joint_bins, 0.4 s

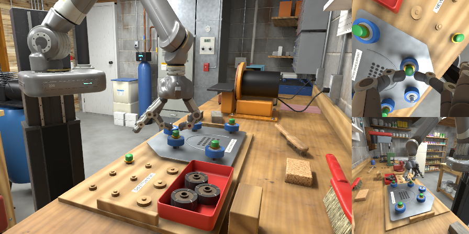R joints -51 36 -27 110 14 46 123, 505 251 989, 0 0 -100, -59 -81 0, 18, tips 0 -23 158, 30 121 160, 0 18 160, -30 122 160. Torso joints 872. Camera 1115 -222 1234, -76 59 -26, 61 79 1

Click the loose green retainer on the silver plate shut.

127 127 127 128 127 129 129 13 128 130 128 128 128 128 128 124 128 128 128 128 128
